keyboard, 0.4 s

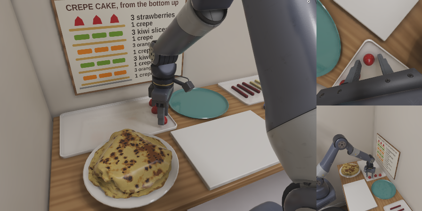R 14 405 570, 0 100 0, -25 0 -97, 46. Base. Camera 437, 0 53 85, 100 1 0

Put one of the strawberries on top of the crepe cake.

> a1 f10
